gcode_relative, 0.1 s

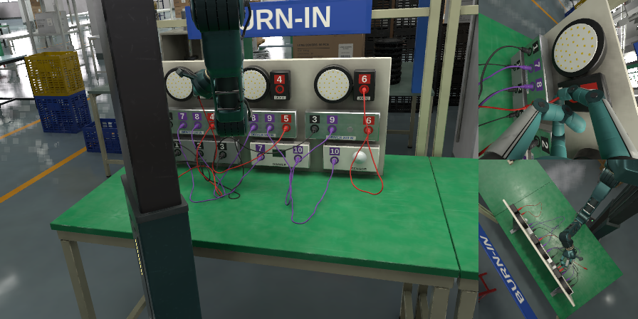R 166 546 323, 0 89 -46, 86 23 45, 12, tips 0 30 106, 6 3 145, -5 3 145. Base. Camera -233 -894 676, 32 87 -39, 93 -37 -7

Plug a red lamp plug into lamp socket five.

G91 G1 X-0.2 Y0.2 Z0.7 A0.0 B0.0 C0.0 S22.2
